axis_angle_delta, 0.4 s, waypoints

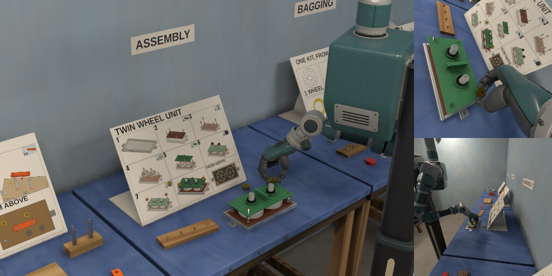R 321 -141 70, 0 1 -100, 93 37 0, 18, tips 14 30 124, 24 62 125, 6 63 125, -10 43 56, -22 42 51. Base. Camera -258 1300 980, 44 -78 -45, -87 -50 1

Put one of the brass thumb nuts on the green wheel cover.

position: 0.0 0.0 0.0; rotation: -0.02 0.00 -1.00 11.4; gripper: 1.9; thumb: -0.1 -0.1 0.0; index: 0.0 0.1 0.0; middle: 0.0 0.1 0.0; ring: 0.0 0.0 0.0; little: 0.0 0.0 0.0
base: 0.0 0.0 0.0
